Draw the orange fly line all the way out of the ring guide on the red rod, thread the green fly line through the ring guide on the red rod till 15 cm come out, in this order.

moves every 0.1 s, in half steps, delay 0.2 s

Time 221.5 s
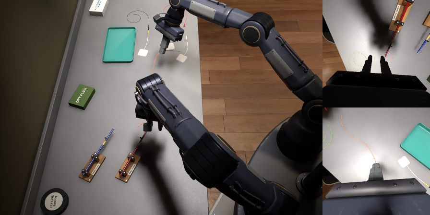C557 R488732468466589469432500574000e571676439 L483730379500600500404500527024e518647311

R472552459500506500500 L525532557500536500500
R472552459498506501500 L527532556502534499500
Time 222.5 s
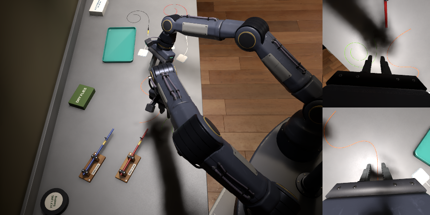C557 R478749456463588470437500578030e566678435 L492741398500600500422500562024e512655327

hold
hold
R499498498 L503496497
R499498496
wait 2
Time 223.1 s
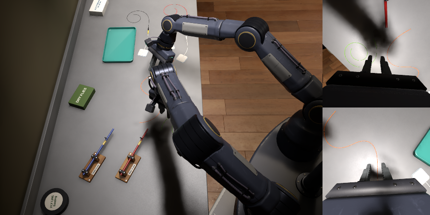C557 R478749456463588470437500578030e566678435 L492741398500600500422500562024e512655327

hold
L501522497500500500492
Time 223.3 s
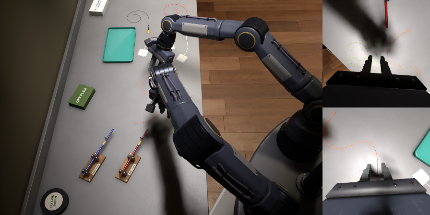C557 R478749455463588470437500578030e566678435 L492740398500600500422500562024e512655327

L501542497
L499546498
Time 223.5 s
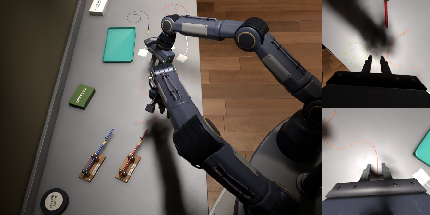C557 R478749455463588470437500578030e566678435 L492741398500600500422500562024e512655327

L500536500
L502530499
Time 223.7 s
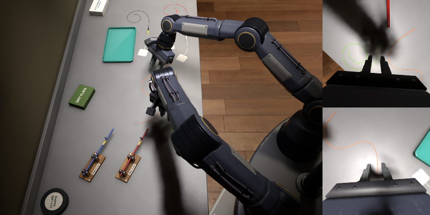C557 R478749455463588470437500578030e566678435 L492747398500600500422500562024e511656328

L501520497
L501510497
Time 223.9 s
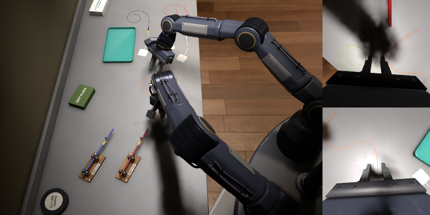C557 R478749455463588470437500578030e566678435 L492751398500600500422500562024e510658329

hold
L502506499500502500484
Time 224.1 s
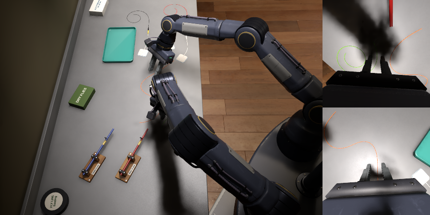C557 R478749455463588470437500578030e566678435 L492752398500600500422500562021e510658330

hold
hold
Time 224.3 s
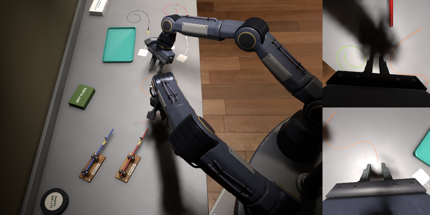C557 R478749455463588470437500578030e566678435 L492752398500600500422500562009e510658330

hold
hold
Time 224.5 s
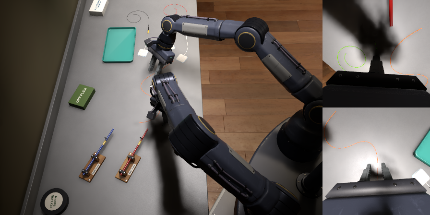C557 R478749455463588470437500578030e566678435 L492752398500600500422500563000e510658330

R515474474506490506500 L497494497
R528448451511482515500 L496480495
R534436438513478519500 L496466493
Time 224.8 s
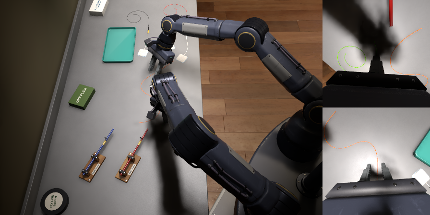C557 R478749455463588471437499577030e566678435 L492752398500600500422500563000e510658330

R537446435513478519500 L498464494
R537464433513480519500e559440489 L494468494
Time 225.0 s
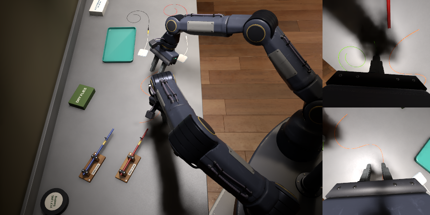C557 R481742449459587472431491572030e571669433 L491749397500600500422500563000e510658329

R538478430512480517500e556452492 L493472492
R540490425514478516500 L491476491500498500500
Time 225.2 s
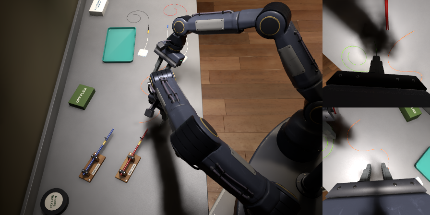C557 R485737441455585473427482565030e578660430 L490746397500600500422500563000e511657328

R541496421512478517500 L488480489500496500500
R544498422512478517500 L487486485500494500500
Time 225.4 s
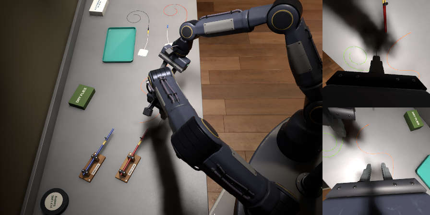C557 R489735434451583473423474558030e585654429 L489743396500600500422500563000e511656326

R546498422513478519500 L485490486500492500500
R543498420513480519500 L484492484500492500500
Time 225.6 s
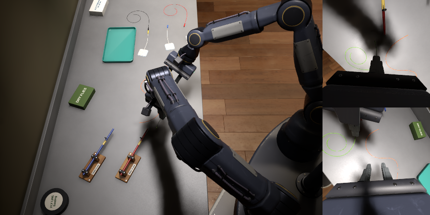C557 R494735425448581473421466551030e590650428 L488741395500600500421500561000e512655325

R543500420512480517500 L482494483500492500500
R543500420512478517500 L481496481500492500500
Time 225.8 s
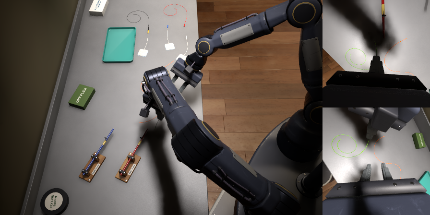C557 R498735416444579473420458542030e596647427 L486740394500600500419500559000e511655324

R544500422512478517500 L481496481500492500500
R543498420513478519500 L479496482500492500500
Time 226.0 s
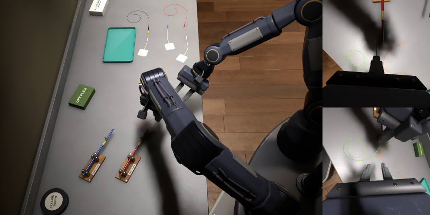C557 R503735408441576472420450534030e600645426 L484740392500600500418500557000e511654323

R542498423512480517500 L482498483500492500500
R537500435509482514500 L485498486
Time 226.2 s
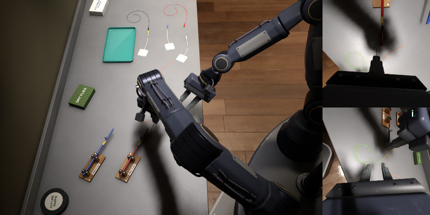C557 R507735399439573471421444524030e604643426 L482739390500600500416500554000e511654322

R526498451506486513500 L488498489501496502500
R516500472504492507500 L493498492
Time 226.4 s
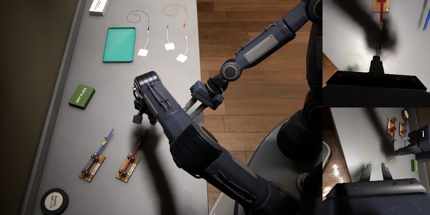C557 R512735391436571470423438516030e606643426 L479739388501600500414500552000e511654321

R508500487
R504498492
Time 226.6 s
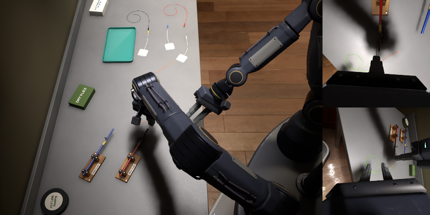C557 R514735387435569468426434511030e607643427 L478739387500600500414500551000e510654320

hold
hold
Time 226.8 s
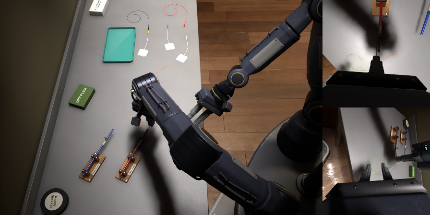C557 R514735386435569469426434510030e607643426 L478739387500600500414500551000e510654320

hold
L497498499500508500500
L493496498500516500500
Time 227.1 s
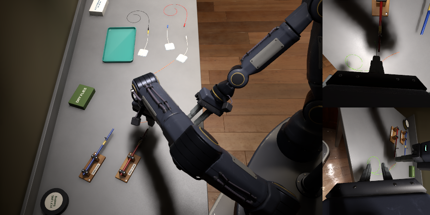C557 R514735386435569468426434510030e607643426 L478739387500600500414500551000e510654320

L491494497500518500500
L491494497500518500500
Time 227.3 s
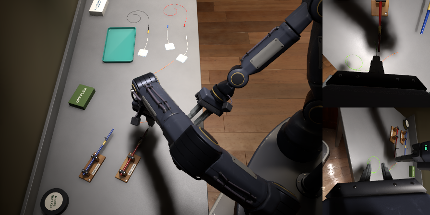C557 R515735386435569468425434510030e607643426 L478739387500600500415500553000e510654320

L494496496500512500500
L497498492
